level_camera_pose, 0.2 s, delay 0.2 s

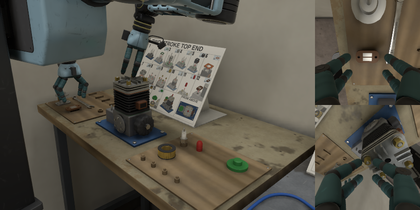R -95 214 928, -31 95 -3, 6 -1 -100, 19, tips 18 -18 131, 19 17 131, -19 17 131, -19 -17 131. L -341 349 1067, 0 100 0, 76 0 65, 64, tips 18 40 131, 19 -40 131, -19 -40 131, -19 40 131. Base. Camera 412, 0 34 94, 100 0 0
R476553482469595497506499400019t500500500i500500500m500500500r500500500 L415587517500600500576500565064t500500500i500500500m500500500r500500500 B500500500

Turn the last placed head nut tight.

R478553479486595473590500456019i500500499
